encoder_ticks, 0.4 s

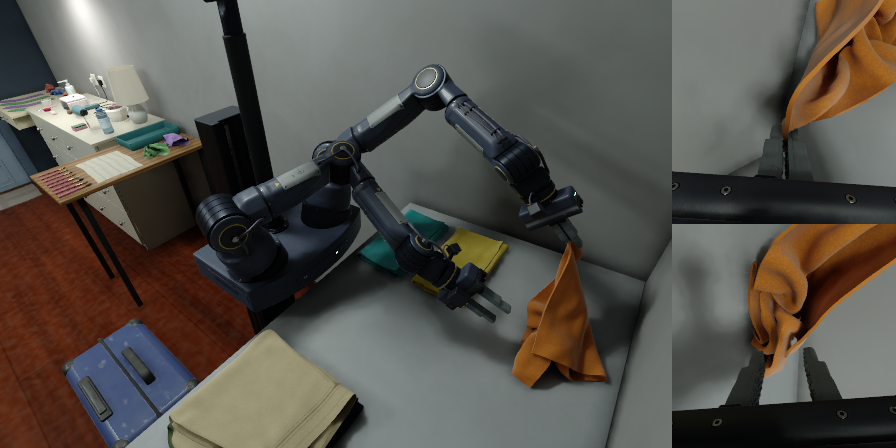R joints -72 101 -75 93 -30 -30 8, 630 72 948, 84 21 -50, 48 12 87, 38. L joints 18 46 34 76 -81 43 -35, 710 250 1064, 66 12 -74, -73 -13 -67, 3. Torso joints 575. Base. Camera 743 -542 1600, -56 59 -58, 76 64 -8
1234,3193,1197,3109,1708,1706,2135,38,2249,2569,2430,2914,1128,2532,1651,3,575,0,0,2048

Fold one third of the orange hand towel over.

1234,3192,1197,3109,1708,1706,2135,38,2250,2570,2430,2913,1129,2532,1651,1,575,0,0,2048
